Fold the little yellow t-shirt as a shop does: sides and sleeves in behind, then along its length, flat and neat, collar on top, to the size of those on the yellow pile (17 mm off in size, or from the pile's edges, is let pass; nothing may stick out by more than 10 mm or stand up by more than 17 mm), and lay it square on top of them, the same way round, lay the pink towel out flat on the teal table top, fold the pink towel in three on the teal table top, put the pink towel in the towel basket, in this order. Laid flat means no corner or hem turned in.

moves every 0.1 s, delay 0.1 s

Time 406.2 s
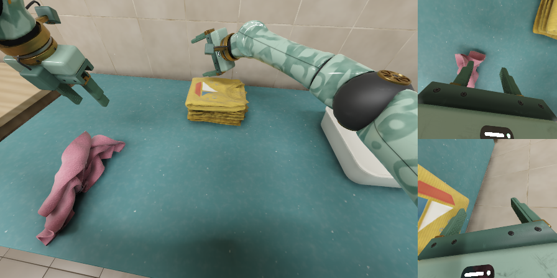C549 R491561393433546559466411530100e564537298 L431558324503597526599500487059e377526264 E500549

hold
R500500499
R500502499
R500504499
R500505500
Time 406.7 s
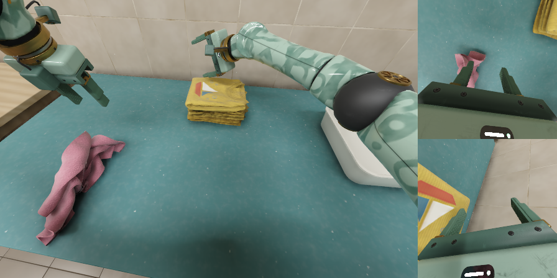C549 R491562393433546559466411530100e564538298 L431558324503597526599500487059e377526264 E500549

R500505500
R500505499
R501505499
R501505499
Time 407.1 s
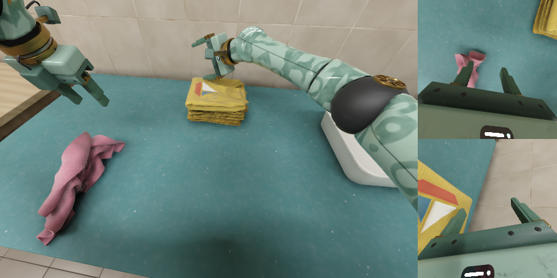C549 R491565393433546559466411530100e564539298 L431558324503597526599500487059e377526264 E500549

R500505499
R500505499
R500505500
R500505500
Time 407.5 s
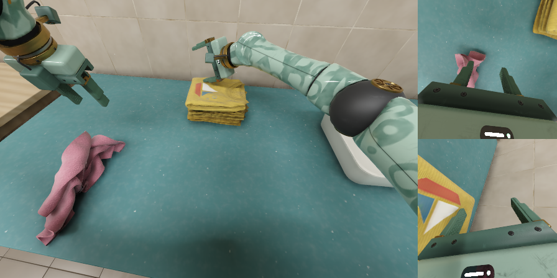C549 R491567393433546559466411530100e564541298 L431558324503597526599500487059e377526264 E500549

R500505499500501500500
R500504499
R501503499
R500502499
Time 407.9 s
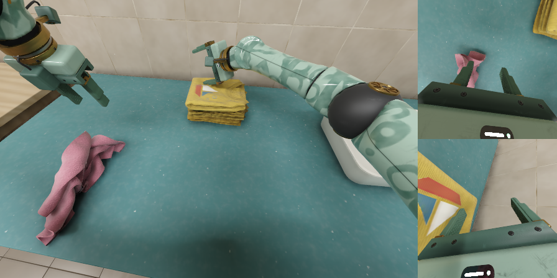C549 R491569393434546559466411530100e564542298 L431558324503597526599500487059e377526264 E500549

R500501500
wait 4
R500499499
hold
hold
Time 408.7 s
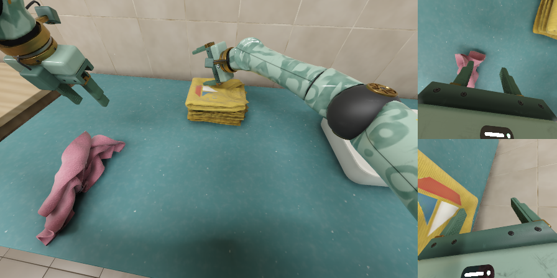C549 R491570393434546559466411530100e564543297 L431558324503597526599500487059e377526264 E500549

R500497499
R500494499
R500492499
R500490499501499500500
R500488499
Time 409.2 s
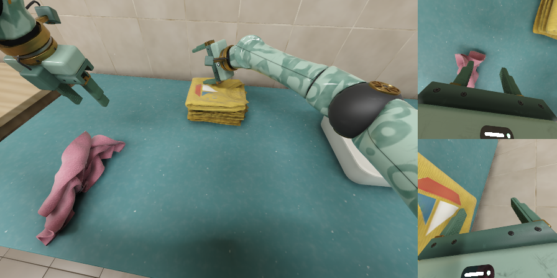C549 R491568393434546559466411530100e564541298 L431558324503597526599500487059e377526264 E500549

R501487499
R501487499500500501500
R501486499e502490501
R502485499
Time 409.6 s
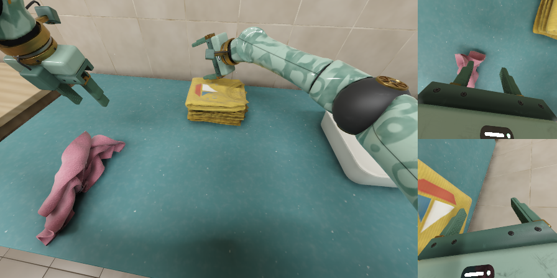C549 R492563393433545559466411529100e565539298 L431558324503597526599500487059e377526264 E500549

R505484498
R509483496
R512482495
R511485496
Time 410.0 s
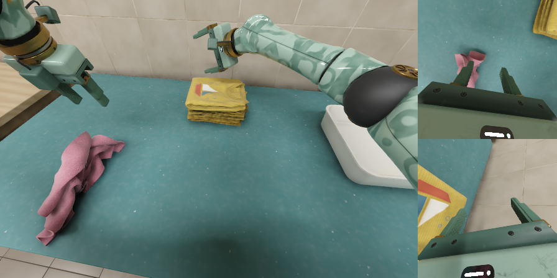C549 R494557392433545559466411529100e568535297 L431558324503597526599500487059e377526264 E500549

R508489497
R504493498
hold
hold
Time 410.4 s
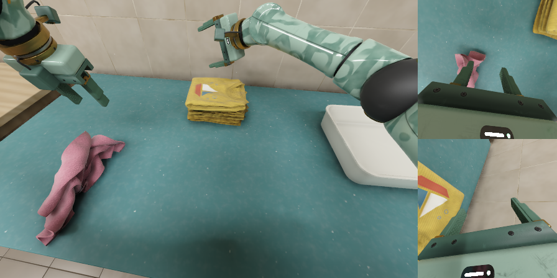C549 R497552391433545559466411529100e572532297 L431558324503597526599500487059e377526264 E500549

R500500499
hold
R500503502
R500506506
R499510509
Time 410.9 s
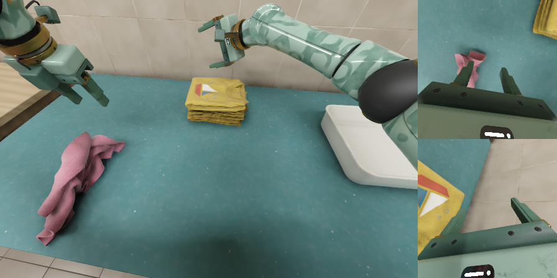C549 R497553392433545559466411529100e571533297 L431558324503597526599500487059e377526264 E500549

R499513510
R500514510
R499513510
R499510508499500499500
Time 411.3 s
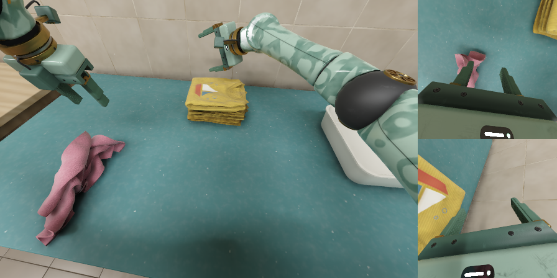C549 R497559396432545559466411529100e565537298 L431558324503597526599500487059e377526264 E500549

R499508506
hold
hold
R501499500
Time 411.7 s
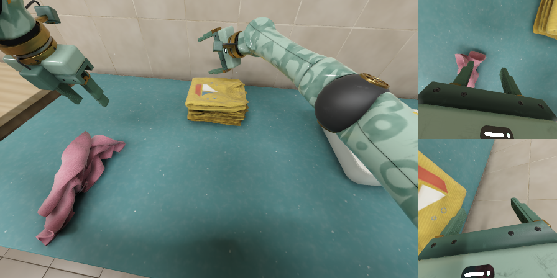C549 R497561398433546558466411530100e556538298 L431558324503597526599500487059e377526264 E500549

hold
hold
hold
R500501499
R500503499
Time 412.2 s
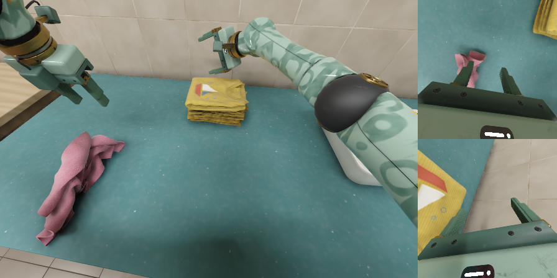C549 R497561398433546558466411530100e556538298 L431558324503597526599500487059e377526264 E500549

R500504500
R500504500
R500505499
R500505499501501500500
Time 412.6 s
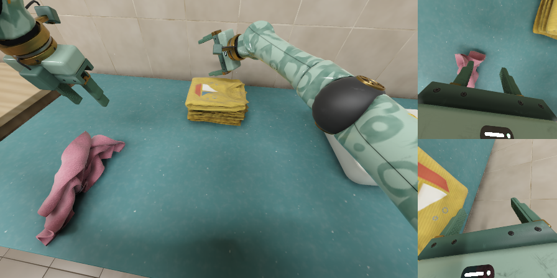C549 R497564399433546558465411530100e556539297 L431558324503597526599500487059e377526264 E500549

R500505499
R501505499
R501505500
R500505500
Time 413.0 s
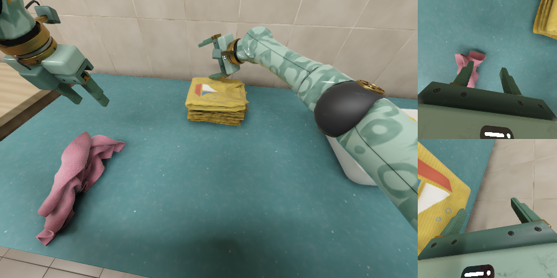C549 R497566398433545559466411530100e557541298 L431558324503597526599500487059e377526264 E500549

R500505499
R500504499
R500504500
R500504500
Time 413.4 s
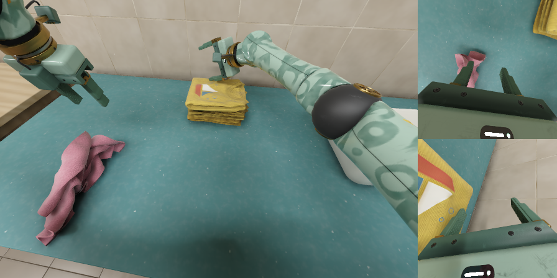C549 R497568399433545559466411530100e557542297 L431558324503597526599500487059e377526264 E500549

R500503499
hold
hold
hold
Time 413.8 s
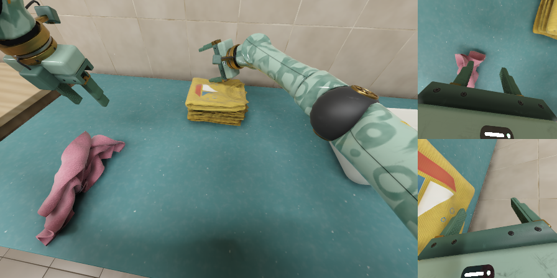C549 R497570399433545559466411530100e556543297 L431558324503597526599500487059e377526264 E500549

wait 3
R500497499
R500495499
R500492499
R500490499500500501500
R500489500
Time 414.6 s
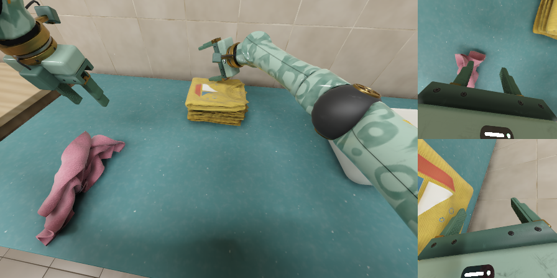C549 R497568398433545559466411530100e557542297 L431558324503597526599500487059e377526264 E500549

R501488500
R500487499
R501486498500500500497
R503485496
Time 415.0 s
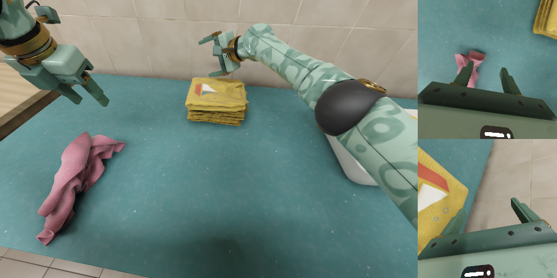C549 R497563398433545559467411530100e557540298 L431558324503597526599500487059e377526264 E500549

R505484492500499500494e522489500
R510481486e535486499
R514480480500500500494
R517479476
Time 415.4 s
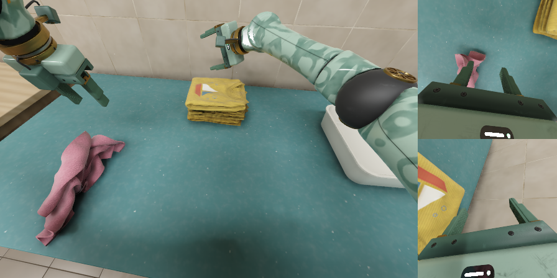C549 R499557395433545559466411530093e567536297 L431558324503597526599500487059e377526264 E500549

R518480474500499500496
R517482474
R516484476499499500497
R513486480
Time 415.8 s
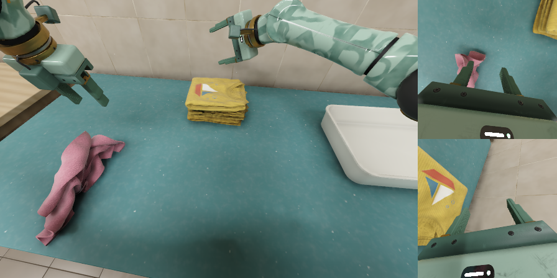C549 R506549385433545559467411530083e585529294 L431558324503597526599500487059e377526264 E500549

R509490486
R504494492
R501498497500500500500
R500499499
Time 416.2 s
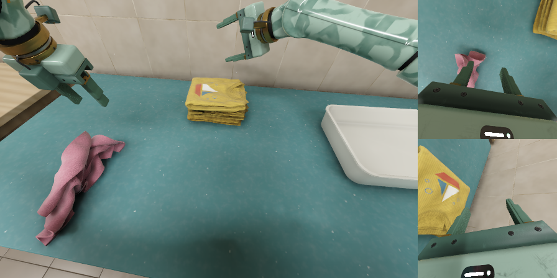C549 R511545379433545559466411530080e592526290 L431558324503597526599500487059e377526264 E500549

hold
R501499499
R502500496499501499500 L502499499500502500500
R504500493497502498500e504489496 L503499499499505501503
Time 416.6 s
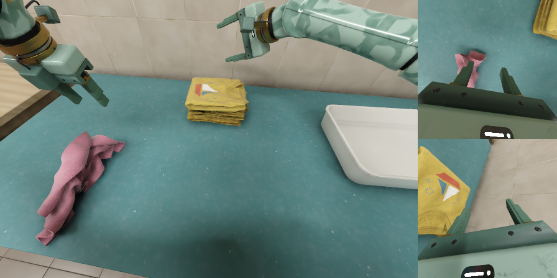C549 R511545379433546559466411531080e593526290 L431558324503597526599500487059e377526264 E500549

R506500490495503498500e505485495 L504499499499507501500
R508501488494504497500 L504500499499509501500
R509503485493505496500 L505500499499510502500
R510502484492506496497 L506499499499511502500
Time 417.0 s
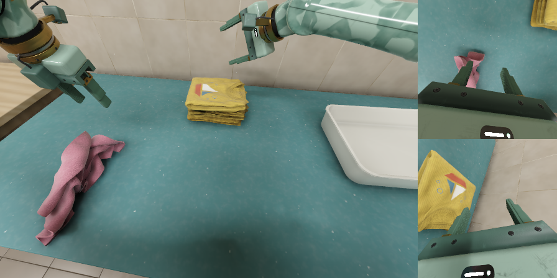C549 R514545374438552559465415539080e595520288 L432558324505597524597501476062e378527265 E500549

R511502482491507496500 L507499498499512502500
R511503481490507496500 L507499498498513502500
R512503480489507495500 L507499499498515502500
R513503479488508495500 L508499499498515502503
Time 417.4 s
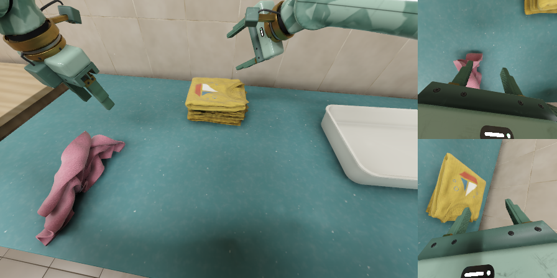C549 R519547367448563557465423554077e598513285 L435558324506598520591503458062e379527267 E500549

R514504477488508494500 L508500499498516503500
R514504476488508494497 L509500498498517503500
R514504476487508494500e500482491 L509500498498517503500
R515504476487509494500e498482492 L509499499498517502500
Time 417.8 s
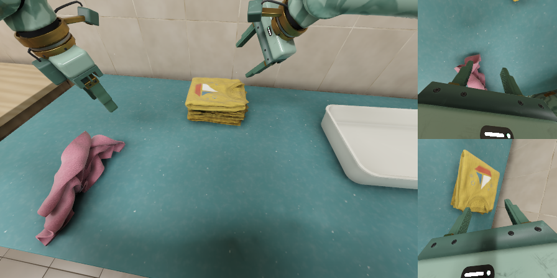C549 R525549357460577551467437570074e600507281 L439558323507599515577505437063e382527271 E500549

R515503475487509494500e498483492 L509499499498517502500
R515504475487509494500e498486493 L509499498498517503500
R514504476487509494500e497486493 L510499498498517503500
R515505476486509494500e496487494 L509500499498517503500
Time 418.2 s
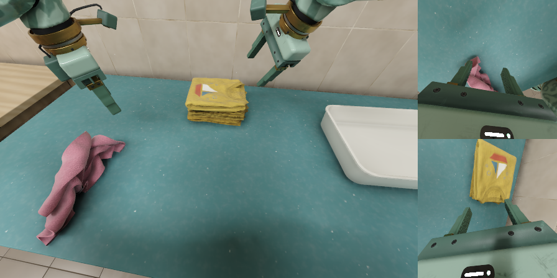C549 R532551347474588540474454585074e600500277 L443558323506599510558505419065e385527274 E500549

R514504476487508494500 L508500499498517503503
R513504477487508494497 L509500498498516502500
R513504477488508495500 L509499499499515502500
R513504479489507495500e502501499 L508499499499514503500
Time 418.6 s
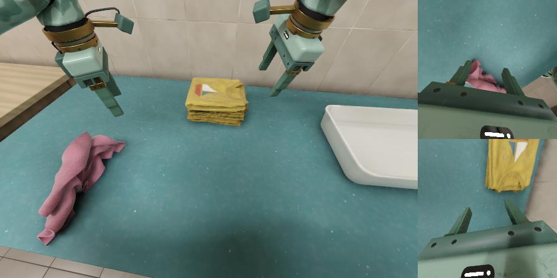C549 R538553338486596525482472594071e598495275 L447558323505600506536503407068e389527278 E500549

R512503480489507495500e503506502 L507499499498514503500
R511503482489507496500e502505502 L507500499498513502500
R510502483491506496500 L506500499499512501500
R509502484492505496500 L505499498499511501503
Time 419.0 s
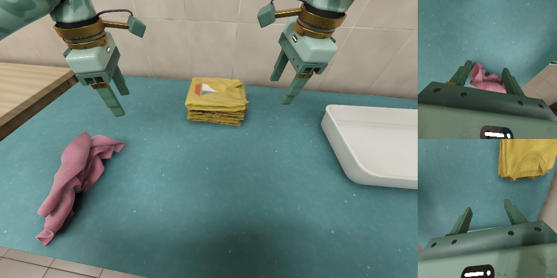C549 R543554329494599512492488599071e600495274 L450558323502600502516502401068e393527280 E500549

R507502487493504497500 L505499498499509502500
R506502489494504498500e500502501 L504499499499507502500e504494501
R505501492495503498500e502504502 L503500500499505501500e503494501
R504501493496502498500e501505503 L502499499500504500500
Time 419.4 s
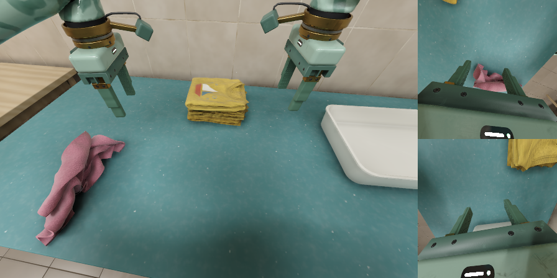C549 R547555324499600503498497600071e600495273 L452558322500600500504500400071e395526282 E500549

Re501501500 L501499499500502500500
L500499499500501500500
hold
L500500499
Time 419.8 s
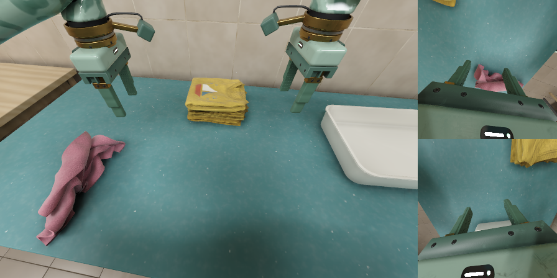C549 R547556323500600500499500600071e600496274 L452558322500600500500500400071e396525282 E500549

hold
hold
R500499499 B499502499
B498506498
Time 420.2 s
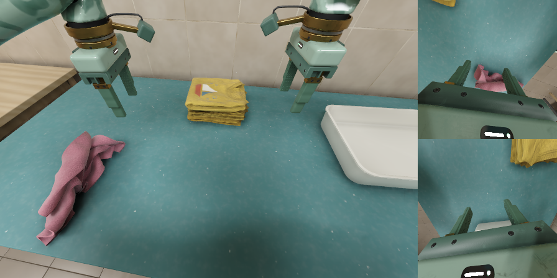C549 R547556323500600500499500600071e600496274 L452558322500600500500500400071e396525282 E500549

B496512498
B493519497
B490526495
B488532493
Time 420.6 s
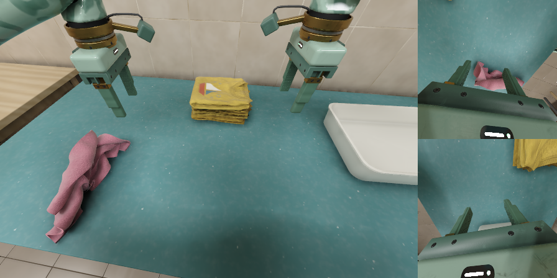C549 R547556323500600500499500600071e601496275 L452558322500600500500500400071e397525283 E500549

B486538492
B485543491
B483547491
B482549490
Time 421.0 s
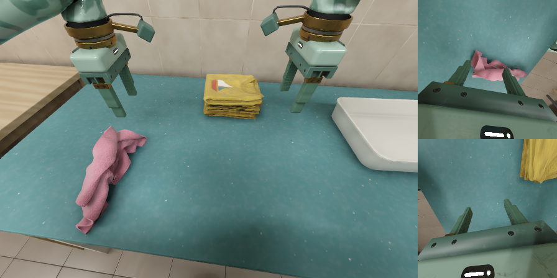C549 R547556323500600500499500600071e602496275 L452558322500600500500500400071e398525283 E500549

B480553489
B480554489
B480556489
B480557489
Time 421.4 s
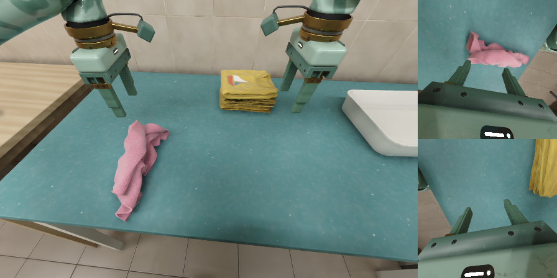C549 R547556323500600500499500600071e603496276 L452558322500600500500500400071e398525283 E500549

B480556489
B481553490
B481551490
B482548490
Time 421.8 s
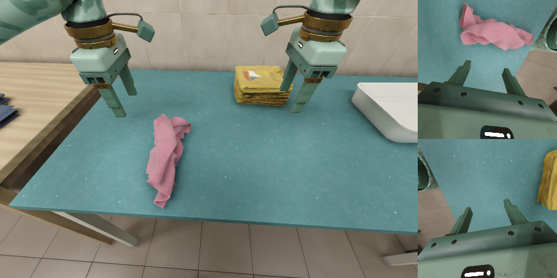C549 R547556323500600500499500600071e602496276 L452558322500600500500500400071e398525283 E500549

B483545491
B485540492
B488535493
B490528494
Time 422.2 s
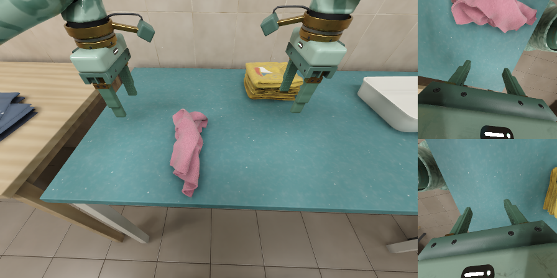C549 R547556323500600500499500600071e602496275 L452558323500600500500500400071e398526283 E500549

B492522496
B494516497
B497508498
hold
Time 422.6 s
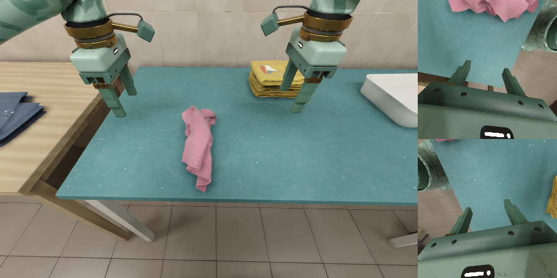C549 R547555323501600500499500600071e601496275 L452558323500600500500500400071e397525283 E500549

hold
hold
hold
hold
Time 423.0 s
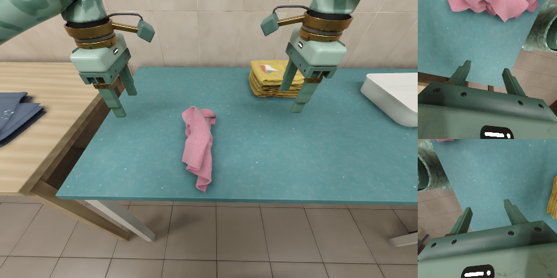C549 R547556323500600500499500600071e600496274 L452558322500600500500500400071e396525282 E500549

hold
L503500498500497500497
L506501497500493500500
L509502496500490500500
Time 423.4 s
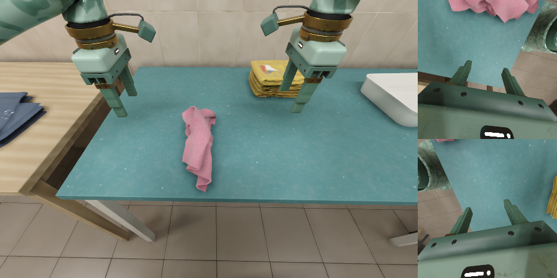C549 R547556323500600500499500600071e600496274 L453558322500600500504500400068e396525282 E500549

L511503496500489500497
L512504495500488500500
L513505494500486500500
L514505494500485500500
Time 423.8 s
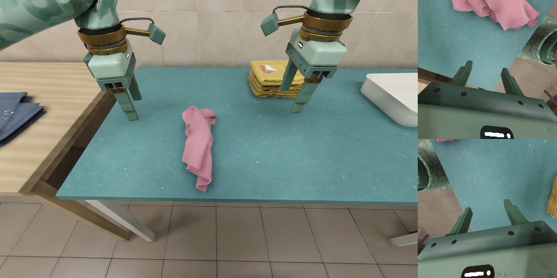C549 R547556323500600500499500600071e600496274 L458560320500600500521500402065e398524283 E500549

L515505494500484499495
L516506493500483499500
L517507493500482500500
L517507493500482500500
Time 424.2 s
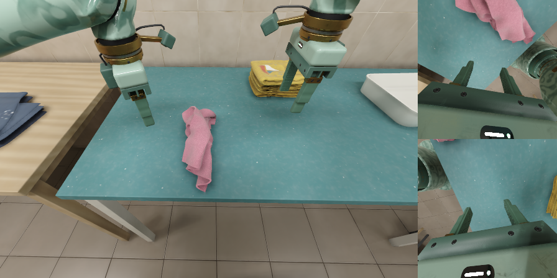C549 R547556323500600500499500600071e600496274 L464563318500600500545500411060e401522285 E500549

L517507493500482499496
L517508493499482499500
L516508493499482500500e510500505
L516508494500482500500
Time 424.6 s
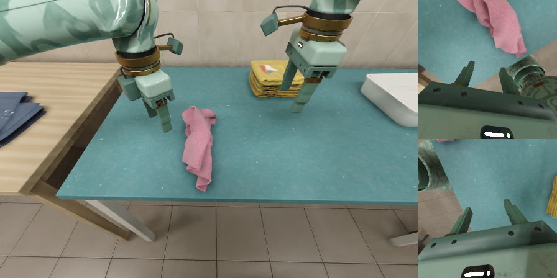C549 R547556323500600500499500600071e600496274 L472567315500600500568500426056e405520287 E500549

L515508494500483500497
L514508494500484499500
L513507495500485499500
L512508495500486500500
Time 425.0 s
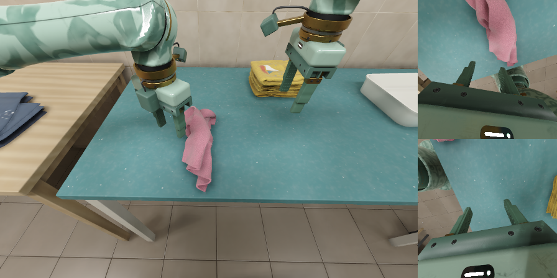C549 R547556323500600500499500600071e600496274 L478571313500600500584500446053e409520289 E500549

L511508496500487500500
L509508496500489500500
L508509496500489499500
L508511497500489499500
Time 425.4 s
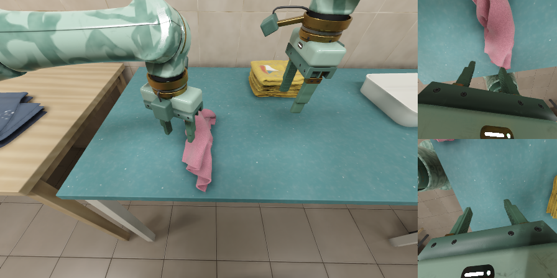C549 R547556323500600500499500600071e600496274 L482574312500600500593500462053e413519290 E500549

L508512497500489500500
L508512497500489500500
L508512496500490500500
L507513497500490500500
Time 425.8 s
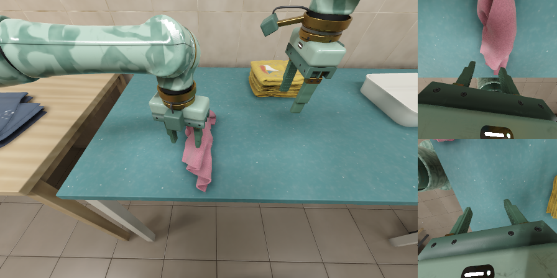C549 R547556323500600500499500600071e600496274 L486580311500600500598500479053e416520291 E500549

L506513497500490500500
L506512498500491500500
L506511497500492499500
L505510498500493499500
